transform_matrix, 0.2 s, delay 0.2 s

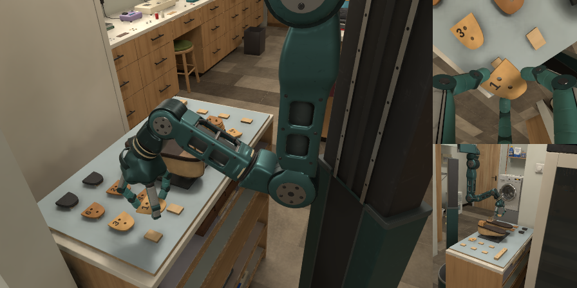R 335 -170 112, 1 0 -100, -91 42 -1, 51, tips 0 -33 151, 30 17 152, -30 17 152. Base. Camera 351 427 664, -24 -79 -57, -94 33 -5
matrix: -0.420 -0.908 0.011 0.335 -0.908 0.420 -0.002 -0.170 -0.003 -0.010 -1.000 0.112; gripper: 0.051; thumb: 0.000 -0.033 0.151; index: 0.030 0.017 0.152; middle: -0.030 0.017 0.152
base: 0.000 0.000 0.000

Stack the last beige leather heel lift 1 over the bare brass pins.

matrix: -0.485 -0.875 0.000 0.283 -0.875 0.485 0.001 -0.229 -0.001 0.001 -1.000 0.163; gripper: 0.037; thumb: 0.000 -0.023 0.148; index: 0.014 0.008 0.146; middle: -0.013 0.008 0.146
